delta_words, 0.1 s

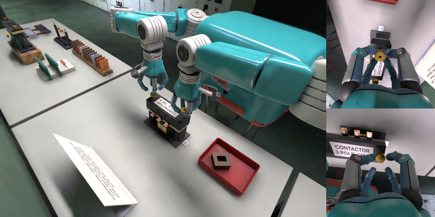R -25 410 526, 0 100 2, -16 -2 99, 35, tips 0 -24 123, 25 0 123, 0 24 123, -25 0 123. L 85 420 421, 0 100 -1, 15 -1 -99, 20, tips 0 15 123, 17 0 123, 0 -18 123, -16 0 122. Base. Camera 588, 2 70 71, 100 -3 0

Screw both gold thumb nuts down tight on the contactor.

R right 1 down 5 away 1 ccw 5 close 1t500501500i498500500m500499500r501500500 L near 1 ccw 9 close 15t500487493i481499490m501519491r518499491 B500500500
